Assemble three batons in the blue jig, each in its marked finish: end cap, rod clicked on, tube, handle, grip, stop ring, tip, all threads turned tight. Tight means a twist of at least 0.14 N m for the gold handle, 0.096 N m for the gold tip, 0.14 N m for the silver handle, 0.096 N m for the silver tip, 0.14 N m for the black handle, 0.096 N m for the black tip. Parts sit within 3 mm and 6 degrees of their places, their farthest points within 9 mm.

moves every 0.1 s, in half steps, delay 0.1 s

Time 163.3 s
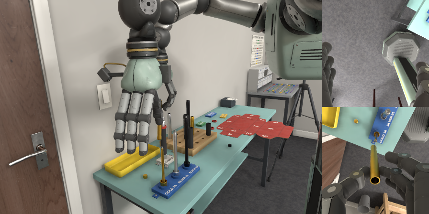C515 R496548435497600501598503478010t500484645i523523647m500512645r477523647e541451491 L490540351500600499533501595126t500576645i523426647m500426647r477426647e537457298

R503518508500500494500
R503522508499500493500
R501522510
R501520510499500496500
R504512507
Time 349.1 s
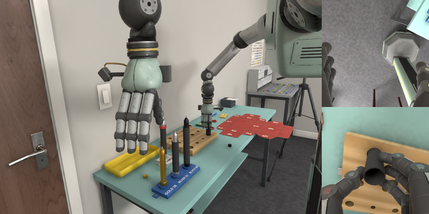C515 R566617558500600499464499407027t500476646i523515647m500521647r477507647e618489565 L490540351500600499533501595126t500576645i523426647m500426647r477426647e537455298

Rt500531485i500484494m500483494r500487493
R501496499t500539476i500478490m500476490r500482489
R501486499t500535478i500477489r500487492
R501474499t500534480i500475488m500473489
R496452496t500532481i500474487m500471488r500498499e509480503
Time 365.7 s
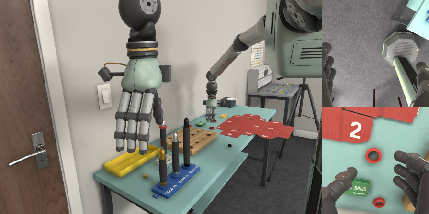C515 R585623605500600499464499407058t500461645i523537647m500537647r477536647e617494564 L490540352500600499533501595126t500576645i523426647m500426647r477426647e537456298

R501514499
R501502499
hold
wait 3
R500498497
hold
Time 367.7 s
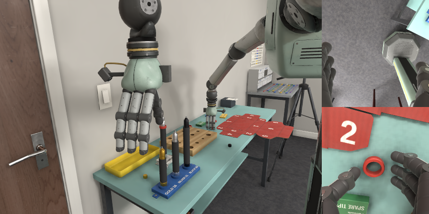C515 R584636605500600499464499407049t500466645i523533647m500533647r477533647e610505560 L490540352500600499533501595126t500576645i523426647m500426647r477426647e537456298

R500500497
hold
hold
R503498500t500502500i500498500m500498500r500498500
R504500499500502500500t500506500i500495500m500495500r500495500
Rt500509500i500492500m500491500r500491500
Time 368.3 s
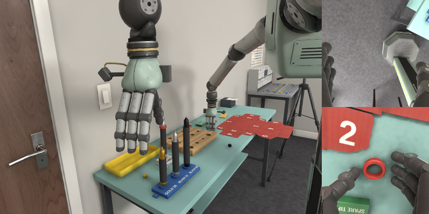C515 R584636605500600499464500407046t500467645i523531647m500531647r477531647e610506560 L490540352500600499533501595126t500576645i523426647m500426647r477426647e537456298

R503500497500498500500t500511500i500490500m500489500r500489500
R501500499t500504499i500498500m500498500r500498500
Rt500509498i500496499m500496499r500497499
Rt500511496i500496498m500495498r500496498
Rt500510497i500496499m500494498r500496499
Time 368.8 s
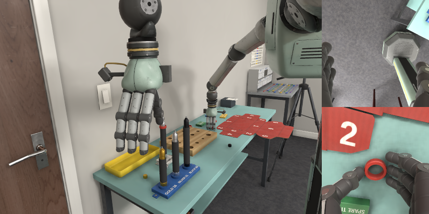C515 R584637605500600500464500407032t500476644i523523646m500525647r477522646e610506560 L490540352500600499533501595126t500576645i523426647m500426647r477426647e537455298

Rt500509497i500496499m500492498r500496499
R500496497t500508498i500498500m500491498
R497486492i500498500m500490498
R491474486
R476456473
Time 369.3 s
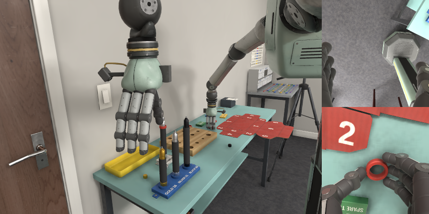C515 R583634603500600499465499406031t500478644i523519645m500527647r477519645e611503561 L490540352500600499533501595126t500576645i523426647m500426647r477426647e537456298

R462442456
R442432434i500499500m500488497r500499500
R427430417500498500500
R419430409500496500500
R419434406
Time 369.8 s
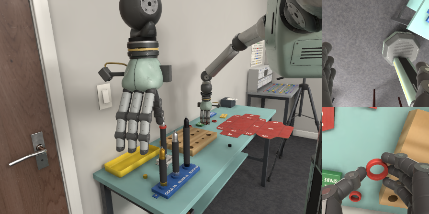C515 R564615583500600500466500406031t500478644i523518645m500527647r477518645e616490565 L490540351500600499533501595126t500576645i523426647m500426647r477426647e537455298

R419436403499498499500e469478500
R422438400e460478497
R424440397500496500500e452482495
R427442397e443486492
R429442393e438488489
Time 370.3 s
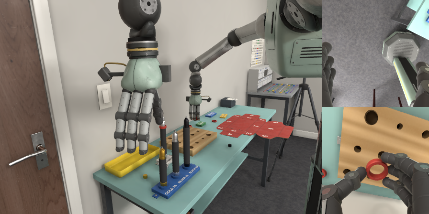C515 R543598555500600500468500405031t500478644i523518645m500527647r477518645e606485564 L490540351500600499533501595126t500576645i523426647m500426647r477426647e537455298

R434444390499498499500e429488483
R436444389
R438446386500498500500
R446446384500496500500
R448446382e419482462
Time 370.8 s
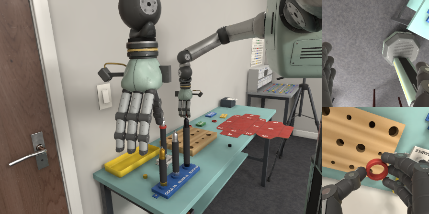C515 R527585527500600500470500405031t500478644i523518645m500527647r477518645e586481558 L490540351500600499533501595126t500576645i523426647m500426647r477426647e537455298

R453446380497498500500e415480455
R457448379e411464443 Le497494503
R460448376500498500500e405442428
R464448374500496500500e409434419
R465450373e420442416
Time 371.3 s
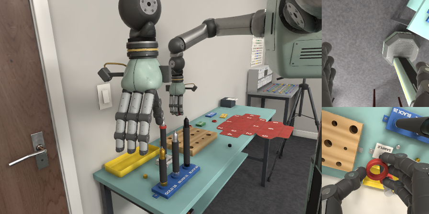C515 R515571492500600500472500404031t500478644i523518645m500527647r477518645e562469541 L490540351500600499533501595126t500576645i523426647m500426647r477426647e537455298

R468454373e427464411
R474468379500498500500e434476407
R477482384e441474403
R481504408499498501500e456490420
R487522436
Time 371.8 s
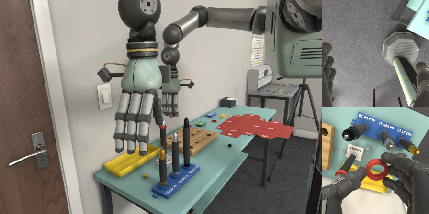C515 R507564461500600500474500404031t500478644i523518645m500527647r477518645e546461517 L490540351500600499533501595126t500576645i523426647m500426647r477426647e537455298

R494528463
R498524484
R503512497
R504502501
hold
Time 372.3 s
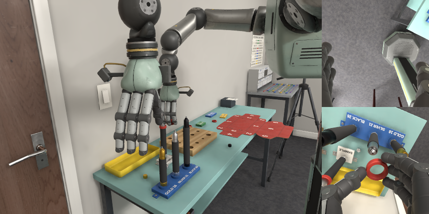C515 R506570455500600499474499403031t500478644i523518645m500527647r477518645e543465512 L490540351500600499533501595126t500576645i523426647m500426647r477426647e537455298

Rt500506499m500487497
hold
hold
R504500504
Rt500509498r500499500
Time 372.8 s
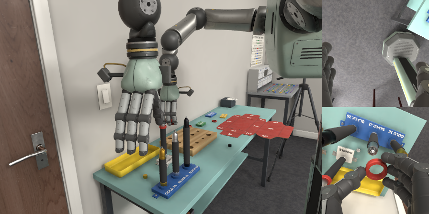C515 R506570455500600499474499403031t500477645i523518645m500526647r477518645e543465512 L490540351500600499533501595126t500576645i523426647m500426647r477426647e537455298

hold
hold
hold
R504502501
R506504503
R509510503499500499500
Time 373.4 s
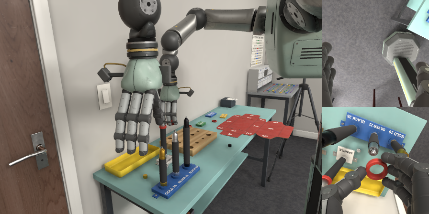C515 R507571455500600499474499403031t500477645i523518645m500526647r477517645e543466513 L490540351500600499533501595126t500576645i523426647m500426647r477426647e537455298

R511514503
R514518503
R513518501499500501500
R513518501497500500500
R511516503
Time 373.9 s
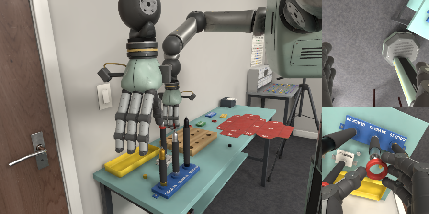C515 R510576456501600497474498403031t500477645i523518645m500526647r477517645e543469514 L490540351500600499533501595126t500576645i523426647m500426647r477426647e537455298

R509512503i500499500m500487496
R507508501
R504510501
R504514501
R503514500
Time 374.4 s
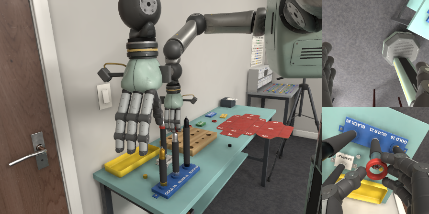C515 R510579456501600497474498404031t500477645i523517645m500526647r477517645e543472514 L490540351500600499533501595126t500576645i523426647m500426647r477426647e537455298

R503512500
R503510503
R503510503
R503508503
R504508501
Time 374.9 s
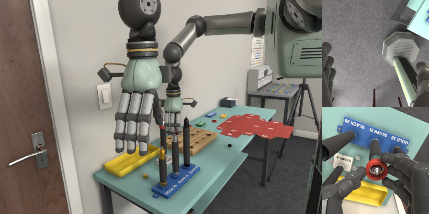C515 R510582456501600497474497404031t500477645i523517645m500526647r477517645e543474514 L490540351500600499533501595126t500576645i523426647m500426647r477426647e537455298

hold
hold
hold
R501498501
hold
hold
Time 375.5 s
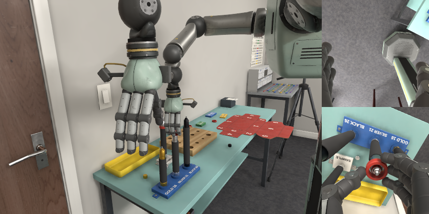C515 R510582456501600497474498404031t500477645i523517645m500526646r477517645e543474514 L490540351500600499533501595126t500576645i523426647m500426647r477426647e537455298

R504500501
R504498501
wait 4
Rt500504499m500493499
Rt500501500m500499500
Rt500499500i500501500m500501500r500501500
hold
R501500501t500499500i500502500m500501500r500502500
Rt500499500i500502500r500502500
Rt500494499i500506500m500505499r500506500
Rt500491500i500510501m500506500r500509501
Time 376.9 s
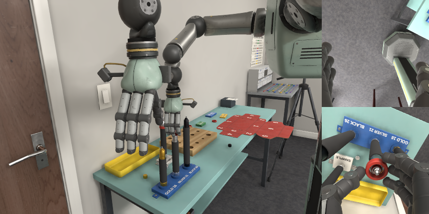C515 R510582456501600497474498404040t500473645i523521645m500530646r477521645e543474514 L490540351500600499533501595126t500576645i523426647m500426647r477426647e537455298

Rt500493500i500509501m500505500r500509501
Rt500497500i500507501m500501500r500507501
Rm500499500r500504501
Rm500498500
R504500501m500497500
R504504501
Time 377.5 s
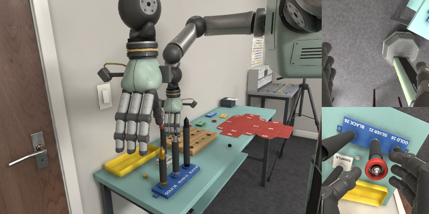C515 R510582456501600497474498404046t500468645i523529646m500532647r477529646e543474514 L490540351500600499533501595126t500576645i523426647m500426647r477426647e537455298

R503504500501500501500
R501502499
R503500497503500500500
R504500499503500500500
hold
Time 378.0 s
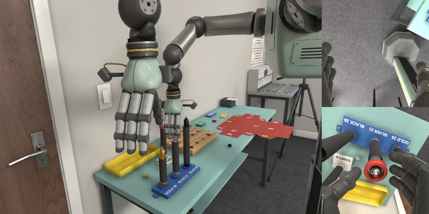C515 R510583455501600499474499403044t500468645i523529646m500530647r477530647e542474512 L490540351500600499533501595126t500576645i523426647m500426647r477426647e537455298

hold
R501498501
hold
hold
Rt500504500i500497500m500496500r500497500
R504498501501502501500t500507500i500494500m500493500r500493500
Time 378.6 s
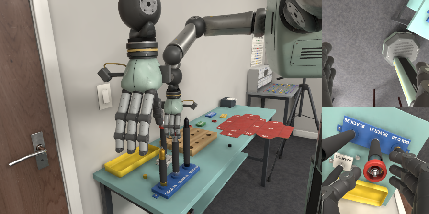C515 R510583455500600499474499403043t500469645i523529646m500529647r477529647e542474512 L490540351500600499533501595126t500576645i523426647m500426647r477426647e537455298

Rt500510500i500491500m500490500r500490500
R503498500500500500500t500512500i500489500m500489500r500489500
Rt500504498i500499500m500498499r500499499
Rt500513495i500498499m500493497r500497498
R503500503t500521491i500495497m500487495r500494497
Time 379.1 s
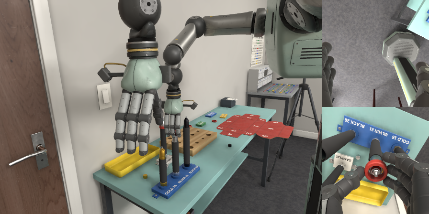C515 R510583455500600500473500404032t500476645i523521646m500526647r477520646e542474512 L490540351500600499533501595126t500576645i523426647m500426647r477426647e537455298

Rt500522490i500492497m500484495r500492497
Rt500521492i500491498m500479494r500491498
Rt500519492i500492498m500474492
R504500501499498501500m500473492
R504504504496498501500
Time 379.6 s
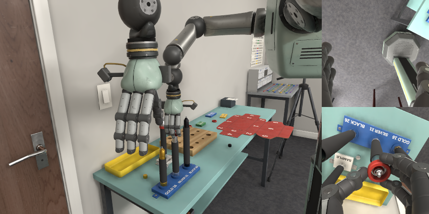C515 R510583455500600499474499403030t500481643i523515644m500528647r477513644e542475512 L490540351500600499533501595126t500576645i523426647m500426647r477426647e537455298

R506510506493500501500
R503516506492500503500
R503524503492500503500
R504528504
R504528501497500500500
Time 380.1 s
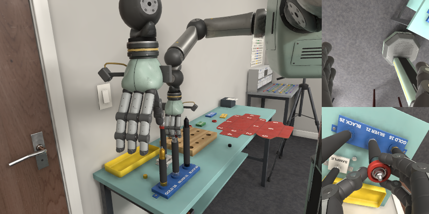C515 R510587456498600493474493404029t500481643i523514644m500528647r477513644e544478517 L490540351500600499533501595126t500576645i523426647m500426647r477426647e537455298

R503528500
R503526503
R503522503
R504518501
R504516501
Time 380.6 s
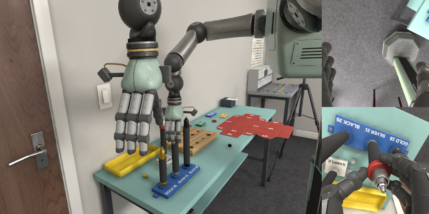C515 R510591455498600492474492404029t500481643i523514644m500528647r477513644e544481517 L490540351500600499533501595126t500576645i523426647m500426647r477426647e537455298

hold
hold
R501500501500500500500
hold
hold
Rt500518493i500495499m500473491
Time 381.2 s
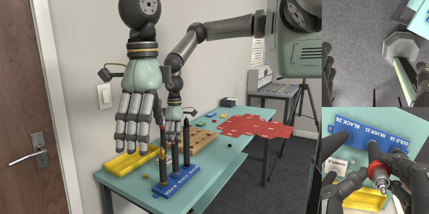C515 R510591456498600492474492404029t500481643i523514644m500528647r477513644e544481517 L490540351500600499533501595126t500576645i523426647m500426647r477426647e537455298

hold
R504498501
hold
hold
hold
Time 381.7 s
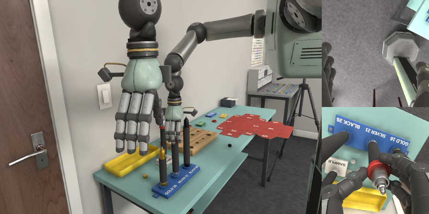C515 R510591456498600492474492404030t500481643i523513644m500528647r477513644e544481517 L490540351500600499533501595126t500576645i523426647m500426647r477426647e537455298

R503506500t500514495i500497499m500479494r500497499
R506512500500502500500t500505499i500499500m500493499r500499500
Rt500499500i500501500m500501500r500501500
R504510501500498500500
Rt500499500i500501500m500501500r500501500
Ri500501500m500501500r500502500
